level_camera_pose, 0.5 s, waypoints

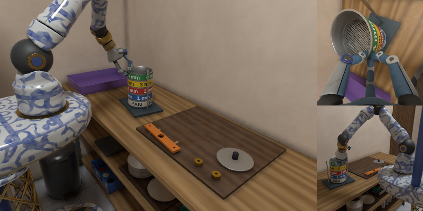R -156 347 1104, 48 87 14, -82 50 -28, 4, tips 0 -12 147, 6 6 145, -7 6 145. Base. Camera 553, 1 43 90, 100 -3 0
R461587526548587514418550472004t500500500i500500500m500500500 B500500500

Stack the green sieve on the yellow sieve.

R461586526548587514418550472010t500497500i502501500m497501500
